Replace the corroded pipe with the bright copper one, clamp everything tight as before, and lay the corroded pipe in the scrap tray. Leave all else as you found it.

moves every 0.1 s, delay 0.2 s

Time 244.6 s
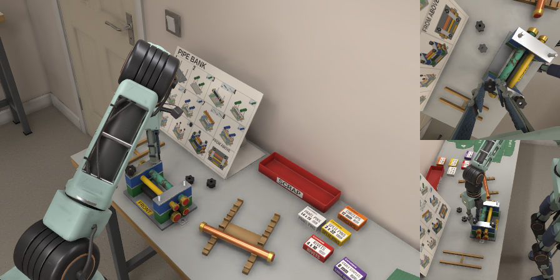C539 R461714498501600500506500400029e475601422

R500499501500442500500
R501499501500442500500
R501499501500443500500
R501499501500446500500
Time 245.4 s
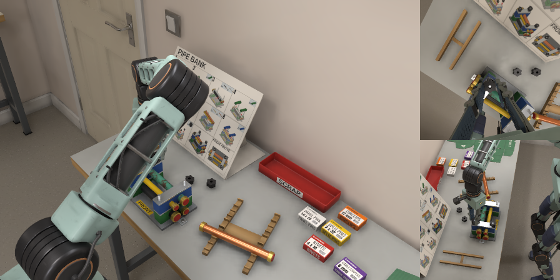C539 R461714498500600500600500506029e487610421

R501499501500503500510
R501499501500508501509e502501499
R500500500500527500500
R499502499500547500500
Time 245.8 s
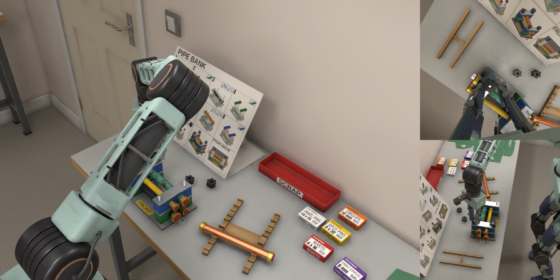C539 R461714498500600500600500510030e487610421

R498500499500556500500
R500500499499558500500
R500500500499557500500
R500500500500556500500
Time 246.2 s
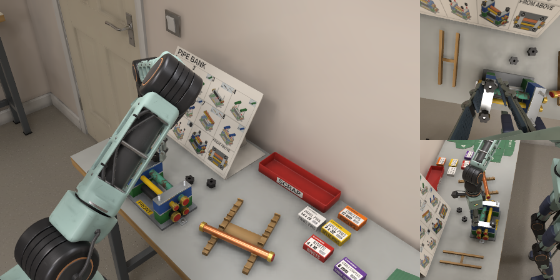C539 R461714498500600500592500461038e483607421

R500500499500557500500e486491501
R500500500500558500500
R500500500499557500500
R499500500499557500500
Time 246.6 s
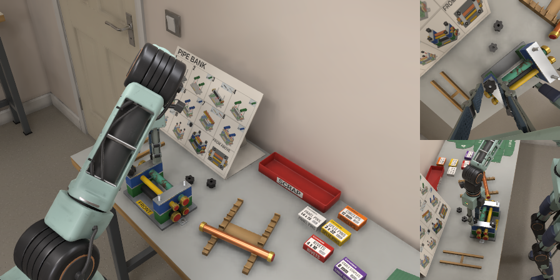C539 R461714498500600500519500402038e476602422

R500500500499557499500
R500500500500557499500
R500499500500556500500
R500500499500558500500
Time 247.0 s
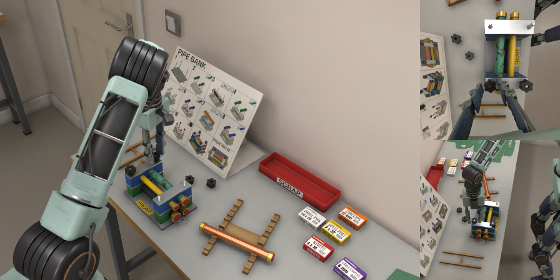C539 R461714498500600500437500423038e468599423

R500500500499557500500
R500500500499557500500
R500500500500557499500
R500500500500557499500e486497503
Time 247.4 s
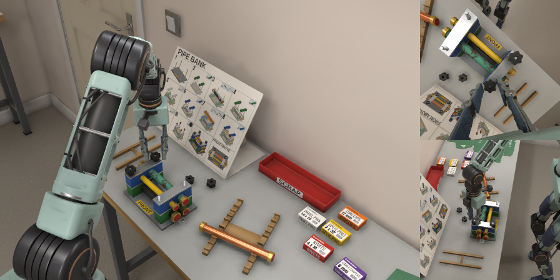C539 R461714498500600500401500487038e460596424

R500500500500557500500
R501500500500557500500
R500500500499557500500
R499500500499557500500
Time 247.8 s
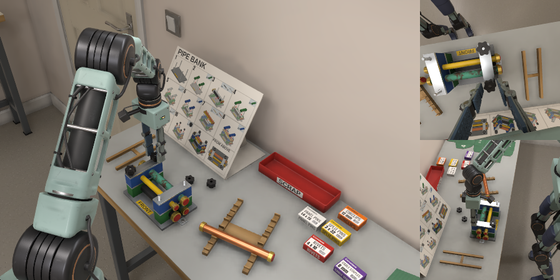C539 R461713498500600500434500575038e454595425

R500500500500557499500
R500500500500557499500
R500500500500557500500
R500500500499556500500
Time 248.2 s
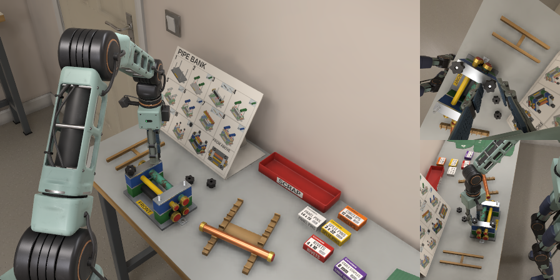C539 R461713498500600500504500600038e446594427

R500500500499557499500
R500500500500557499500
R500500500500558499500
R500500499500554500500
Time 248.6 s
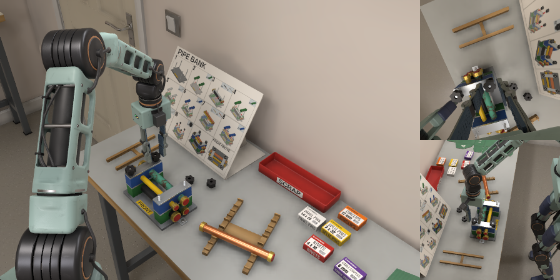C539 R461713498500600500585500553038e439595428

R500500500500533500500
hold
R500500500500501500500
hold
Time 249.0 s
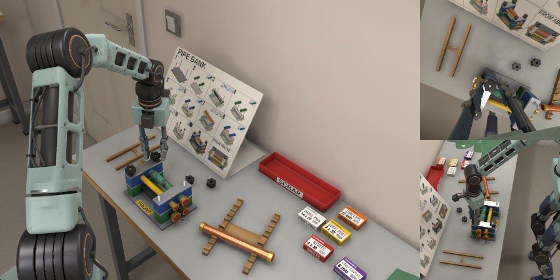C539 R461713498500600500599500484038e432597429

R500500500
hold
R500500501500499500483
R500500500500497500500
R500500500500484500500
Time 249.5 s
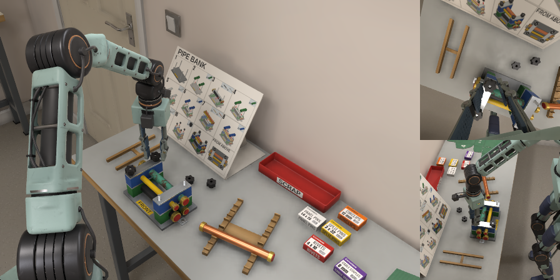C539 R461713498500600500598500483038e432597429

R500500500500462500500
R500500500500448500500
R500500500500444500500
R500500500500443500500
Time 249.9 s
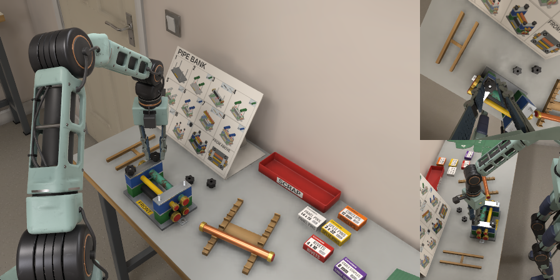C539 R461713498500600500599500511030e434596429

R500500500500443501500
R501500500500443501500
R501500500500443501500
R500500500500443501500
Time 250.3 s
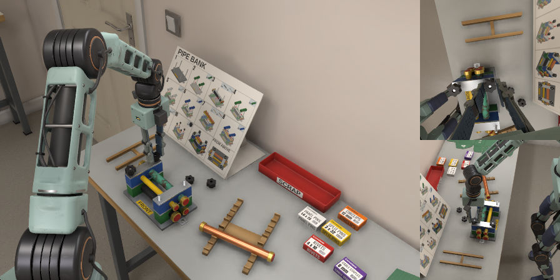C539 R461713498501600500556500583030e441595428

R500500500500443501500e522500496
R500500500500442501500
R500500500500443501500
R500500500500443501500
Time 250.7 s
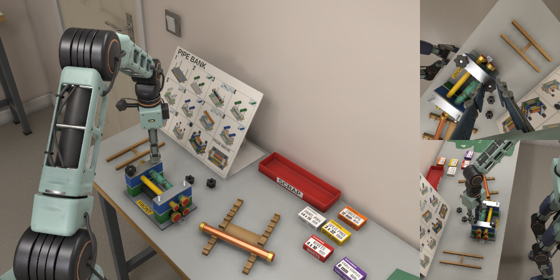C539 R461713498501600500473500596030e449594426

R500500500500443501500
R500500500500443501500
R500500500500444501500
R500500500500444501500
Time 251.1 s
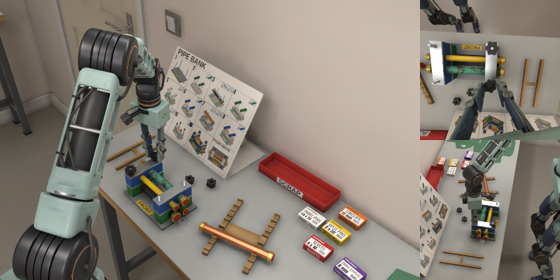C539 R461713498501600500414501550030e457595425

R500500500500443501500
R500500500500443501500
R500500500500442501500
R500500500500442501500
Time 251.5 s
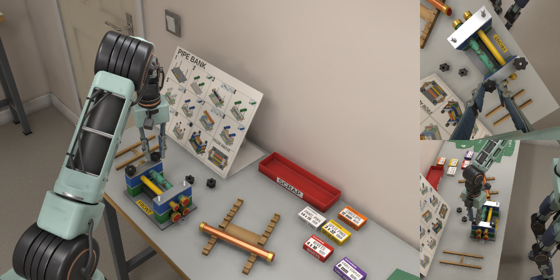C539 R461713498501600500410501457030e464597424

R500500500499442501500
R500500500499443501500
R500500500500443501500
R500500500500443501500
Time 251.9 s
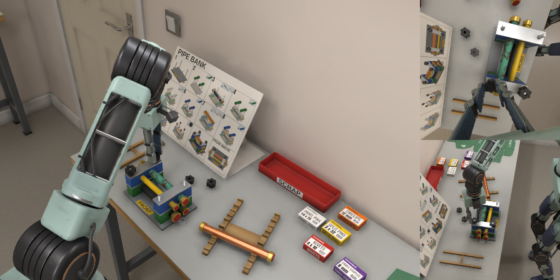C539 R461713498501600500475501403030e471599423

R500500500500443501500e520514498
R500500500500443500500
R500500500500442500500
R500500500500443500500
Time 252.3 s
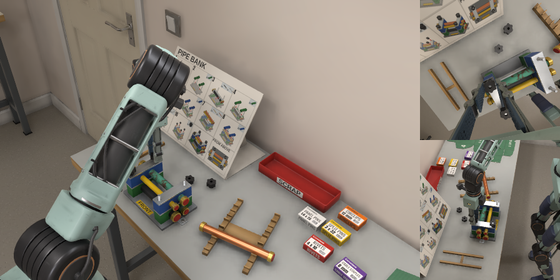C539 R461713498500600500557500418030e479604422

R500500500500443500500
R500500500500455501500
R500500500500479500500
hold
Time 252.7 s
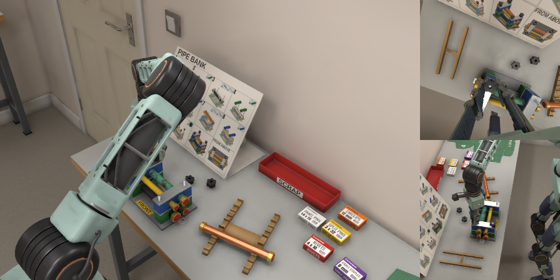C539 R461713498500600500598500481030e486609421

hold
R500500500500503500510
R500500500500508500508
R500500500500527500500
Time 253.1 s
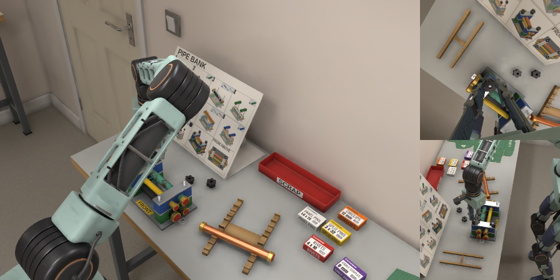C539 R461713498500600500599500511030e487611421

R500500500500546500500e492492501
R499500500500555500500
R500501500500558500500
R500500500500558500500
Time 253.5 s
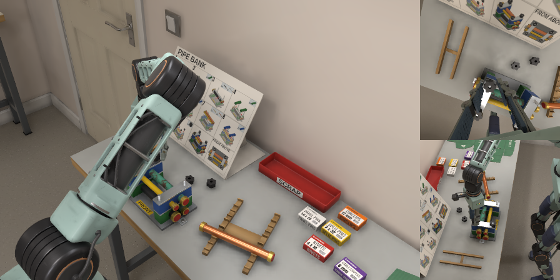C539 R461713498500600500596500472038e485608421

R500499500500557500500
R500500500500557500500
R500500500499558500500
R500500500499557500500
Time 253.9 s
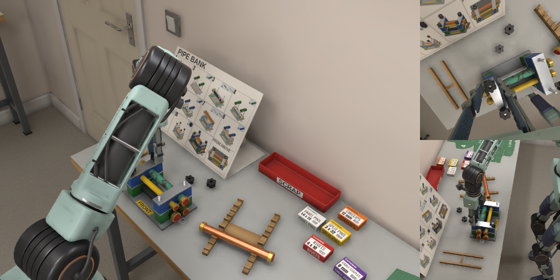C539 R461713498500600500541500409038e478603422

R500500500500557500500
R500500499500557500500
R500500500499558500500
R500499500499556499500
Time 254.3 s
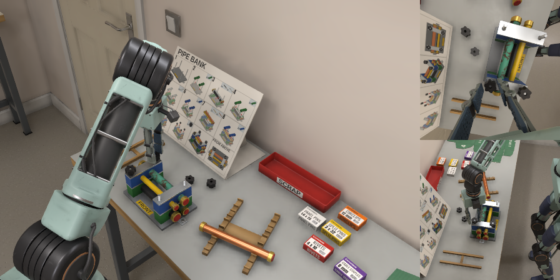C539 R461713498500600500456500410038e470599423

R500500500500557499500
R499500500500557500500
R500500500500558500500e487497502
R500500500499557500500
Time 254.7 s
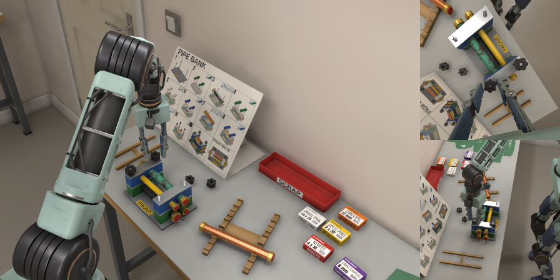C539 R461713498500600500403500476038e462596424

R500500500499556500500
R500500500500557499500
R500500500500557499500
R500499500500557500500
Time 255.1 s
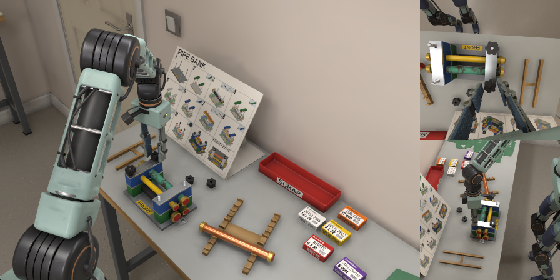C539 R461713498500600500419500559038e456595425

R500500500500557500500
R500500500499557500500
R500500500499557499500
R500500500500556499500
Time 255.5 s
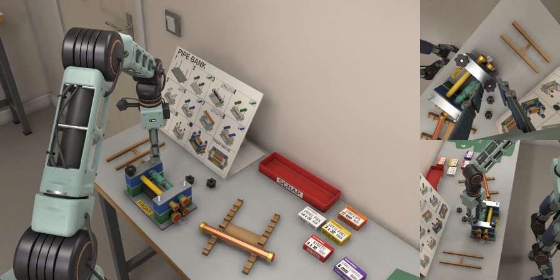C539 R461713498500600500493500600038e448594426

R500500500500557499500
R500500500500557500500
R500500500500557500500
R500500499499558500500
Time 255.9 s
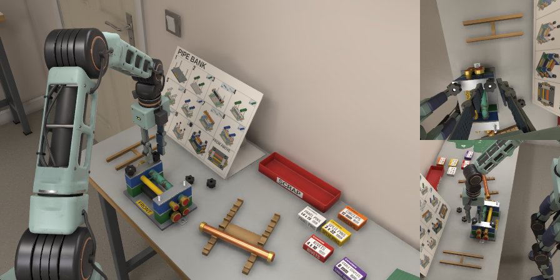C539 R461713498500600500572500570038e440595428

R500500500499553499500
R500501501500532499500
R500500500500511500500
hold
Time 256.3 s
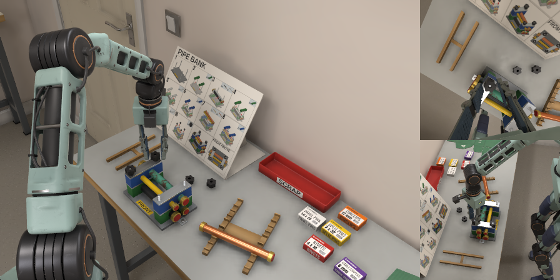C539 R461713498500600500600500492038e433596429

R500500500500500500500
hold
R500500500500499500483
R500500500500498500500
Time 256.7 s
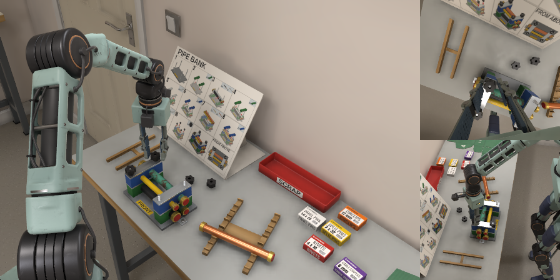C539 R461713498500600500598500482038e432597429

R500500500500493500500
R500500500500473500500
R500500500500453500500
R500500500500444500500
